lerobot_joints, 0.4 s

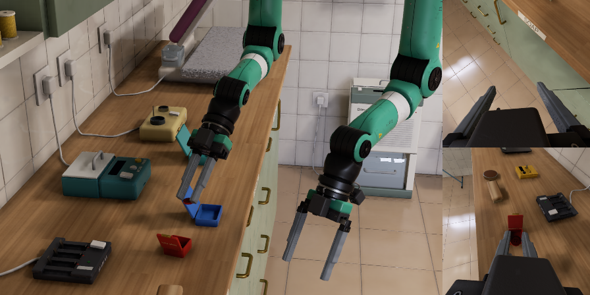R joints -24 -2 88 -11 -38 15, 405 -48 110, 72 19 -67, 26 -97 0, 21. L joints 0 -8 85 0 -48 0, 329 199 24, 48 0 -88, 0 -100 0, 80. Torso joints 512. Base. Camera 1212 847 749, -65 -64 -41, -70 71 -1
{"right_j1.pos": -24.5, "right_j2.pos": -2.2, "right_j3.pos": 87.8, "right_j4.pos": -11.1, "right_j5.pos": -38.5, "right_j6.pos": 15.3, "right_grip.pos": 26, "left_j1.pos": 0.0, "left_j2.pos": -7.8, "left_j3.pos": 84.6, "left_j4.pos": 0.1, "left_j5.pos": -48.1, "left_j6.pos": -0.1, "left_grip.pos": 100, "t1.pos": 512.4, "forward.pos": 0.0, "left.pos": 0.0, "turn_left.pos": 0.0}

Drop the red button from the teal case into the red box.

{"right_j1.pos": -23.6, "right_j2.pos": 1.9, "right_j3.pos": 80.2, "right_j4.pos": -11.0, "right_j5.pos": -34.9, "right_j6.pos": 15.0, "right_grip.pos": 18, "left_j1.pos": 0.0, "left_j2.pos": -7.8, "left_j3.pos": 84.6, "left_j4.pos": 0.1, "left_j5.pos": -48.1, "left_j6.pos": -0.1, "left_grip.pos": 100, "t1.pos": 512.4, "forward.pos": -0.3, "left.pos": -0.2, "turn_left.pos": 0.0}
